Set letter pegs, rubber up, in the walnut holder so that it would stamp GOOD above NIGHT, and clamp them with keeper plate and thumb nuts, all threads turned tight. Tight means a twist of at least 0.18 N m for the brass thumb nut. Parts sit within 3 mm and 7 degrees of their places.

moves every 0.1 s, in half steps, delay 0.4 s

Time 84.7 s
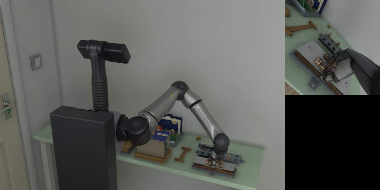C521 R585721587488599504537500593053t513505605i517571605m503571605r490570602e541632600

Rt500505500i500498500m500499500r500499500
Rt500499500i500501500m500501500r500501500
Rt500498500i500502500m500502500r501502500
Rt500497500i500503500m500503500r500504500
Rt500496500i500504500m500504500r500505500
Rt500494500i500507500m500508500r500509500
Rt500497500i500506500r500507500
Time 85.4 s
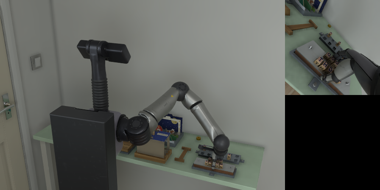C521 R585722587488599504538500593056t513503605i517572605m503572605r490571602e541633600

Rr500504500
hold
hold
R498488500
R498474500
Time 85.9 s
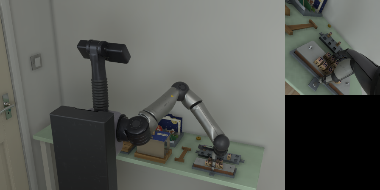C521 R585722587488599504538500593070t513498605i518580605m503580605r490581602e541633600

R498456500
R498446502
R498448500
R498458502
R498474500
hold
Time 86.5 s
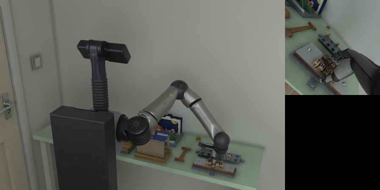C521 R585717587488599504538500593070t513498605i518580605m503581605r490581602e540631600

hold
hold
hold
Ri500501500
Rt500498500i501503500m500501500r500494500
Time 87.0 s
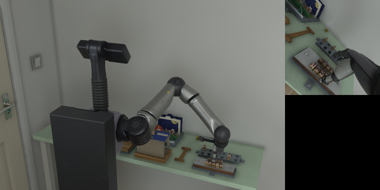C521 R585711587488599504538500593070t513498605i518580605m503581605r490581602e537627601

Rt500495499i502506499m501504500r500472493
Rt500493499i502507499m502507500r501456474
Rt500493499m502508500r502463459
Rr502481463
Ri500501500
hold
Rr500500497
R498498510498498498500t500508501i500489501m500492500
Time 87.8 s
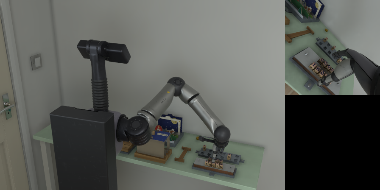C521 R585711587488599504538500593081t513491604i520588604m505587605r491538577e537627601

R496498526498490498500t500516501i500488501m500488500
R491498555499478496500t500515501i500487500m500488500
R488498590499466496500t500512500i500489500m500488500
R485498618499454494500t500511500i500488500m500488500
R484500632499448494500t500507500i500495500m500489500
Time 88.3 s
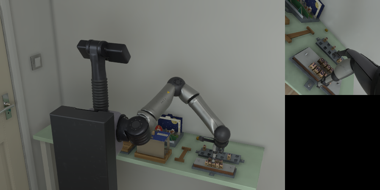C521 R585711587488599504537500593081t513491604i520586605m505588605r492533556e537627601

R483500638499446494500t500505500i500495500m500495500
R482500640501446494500t500501500i500499500m500499500
R482498642501446494500t500506499i500496499m500498499r500500499
R482498642502444492500t500501500i500499500r500501500
R482498642502444492500t500508499i500496500m500494499r500500499
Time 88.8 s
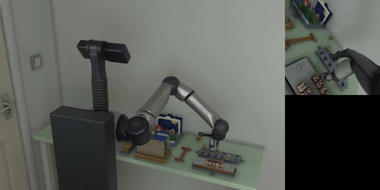C521 R583711605491600501514501599044t513511605i520567605m505568605r492533556e530628607

R482498640504444493500t500499500i500500501m500500501r500500501
R483500636503446495500m500501501
R482502631505450495500
R485518609505458495500
R488540577505470497500
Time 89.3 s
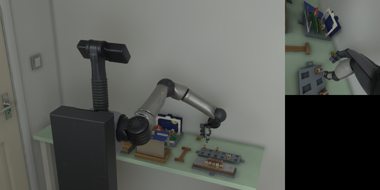C521 R580711633496600498475501597036t513516604i519564605m505564605r492534555e526633613

R494554544503482497500
R496554519
R498538508
R498520502
hold
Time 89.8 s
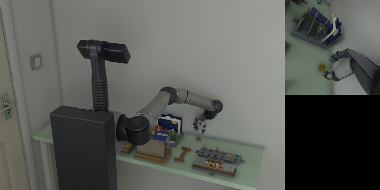C521 R578714658499600499445500583037t513515604i520564606m505565606r492534556e529645615

R498502498
hold
hold
hold
hold
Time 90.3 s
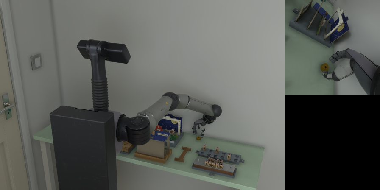C521 R577721661500600500441500581037t513515604i520564606m505565606r492534556e531651615

R497496497
hold
R497496497
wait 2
R498508498
R498518498
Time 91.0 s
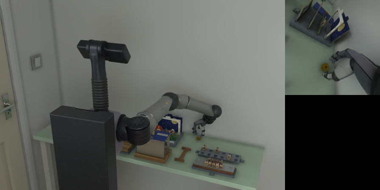C521 R577722661500600500442500581037t513515604i520564606m505565606r492534556e531651615

R498524498
R500524500
hold
R498508500
hold
hold
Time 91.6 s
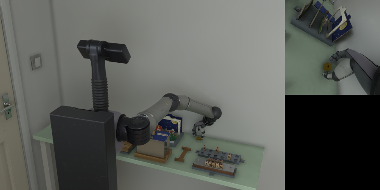C521 R577725661500600500442500581037t513515604i520564606m505565606r492534556e531652615

hold
Rt500504501i500494500m500495500
hold
Rt500505500i500493499m500494499
Rt500506500i500493500m500494500
Rt500505500i500494500m500495500
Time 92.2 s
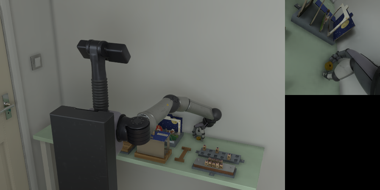C521 R578726661500600500442500581037t513515604i520564606m505565606r492534556e532654615

Rt500505500i500494500m500495500
Rt500500499i500499500m500495500
Rt500504499i500497499m500499499r500500499
Rt500509497i500495498m500498498r500500498
Rt501513497i499494498m500497498r500500497
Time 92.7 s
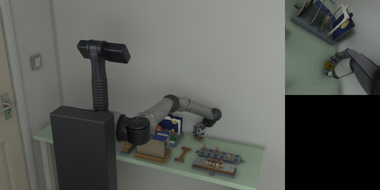C521 R577726661500600500442500581022t513521605i520555606m505556606r492534556e532654615

R498494498t501510498i499495499m500497499
R498476498r500500498
R498452500m500496499r500500498
R496418499i499494498r500500498
R499396494500494500500t502509498r500500498
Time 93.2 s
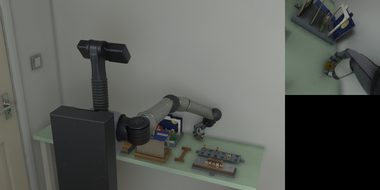C521 R578726661500600500442500581019t512522604i520553606m505555605r492534554e532654615

R504402472500474500500r500500498
R514428446500448500500t502510498r500500498
R524460411500414500500i499494498r500500498
R535482383500388500500t501512497i499493498m500495498r500501498
R539494365500372502500
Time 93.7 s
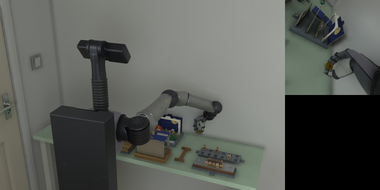C521 R578714660500600500440500580019t513522604i520553606m505555605r492534551e530648615

R539498359498364502500
R539498357498362502500r500501499e534522467
R539498357498362500500
R539496359500362502500
R539496359500360502500
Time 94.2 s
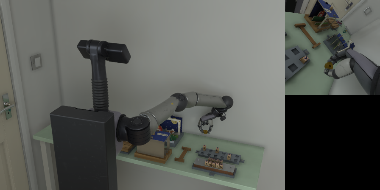C521 R584707641501600501403501526019t513522604i520553605m506554605r492535548e540649608

R537496359498360502500
R537496357498358500500e419476559
R537496355498358500500e413492558
R539498357496360499500e421498548
R533512372497376497500e446496531
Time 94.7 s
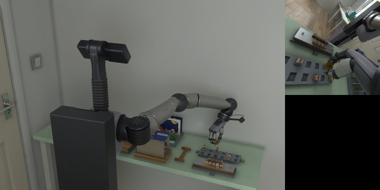C521 R592707615501600501418501443019t513522604i520553605m506554605r492536547e541649607

R526530395497398497500e470490514
R516540432497434497500e491496504
R508542463497464497500t503512497r500501500
R503530486
R499516496
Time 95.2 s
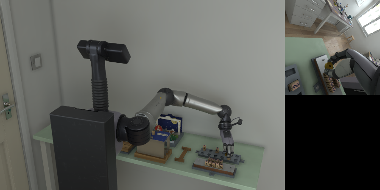C521 R601709585499600502508502400019t513522604i520553605m506554605r492536547e526646617

hold
hold
hold
R498500500
R498504500
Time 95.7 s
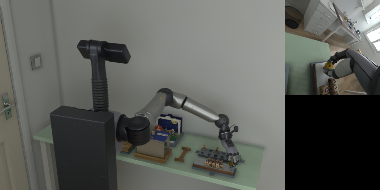C521 R602715578499600500529500404019t514522605i520553606m506554605r492536547e525646618

R498506500
R498508500t500512497
R498512500
R498514500
hold
R498504500
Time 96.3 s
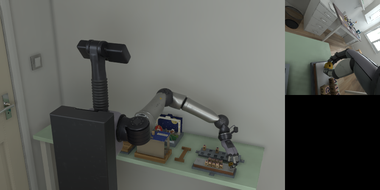C521 R602716578500600500530500404019t514522605i520553606m506554605r492536547e525647618

hold
hold
R498500500500546500500
R498500500500592500500
R498500500500628500500
R498500502500642500500
